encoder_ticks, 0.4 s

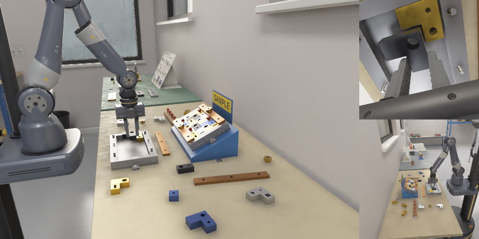R joints -8 28 117 0 35 -82, 372 47 62, 1 0 -100, 100 0 1, 27. Torso joints 537. Base. Camera 320 -981 457, 22 92 -32, 97 -25 -3
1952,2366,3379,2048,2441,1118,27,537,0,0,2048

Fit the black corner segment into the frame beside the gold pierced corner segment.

1954,2382,3376,2057,2432,1110,0,537,0,0,2048
